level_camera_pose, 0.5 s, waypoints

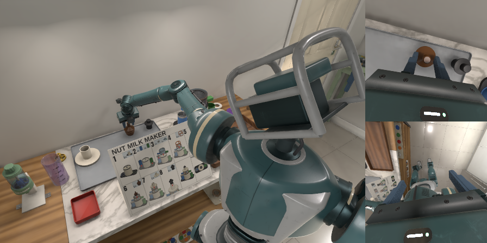R 531 315 528, 0 100 0, 75 0 -66, 110. L -314 796 992, -18 93 32, 87 -1 50, 40. Base. Camera 1734, 0 62 79, 100 0 0
R633579382500600500575500434110 L422699498482593532587499550040 B500500500

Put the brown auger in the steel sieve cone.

L422699498482593532586499550011
